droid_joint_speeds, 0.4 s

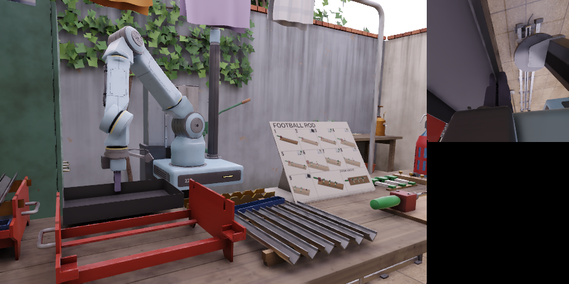R joints 75 41 32 120 -52 37 69, 335 -340 68, -1 0 -100, -100 0 1, 2. Torso joints 527. Camera 1198 -473 295, -88 46 -10, 46 89 2

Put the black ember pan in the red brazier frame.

[0.28, -0.36, 0.42, -0.16, 0.29, 0.61, -0.53, 1.00, 0.000]
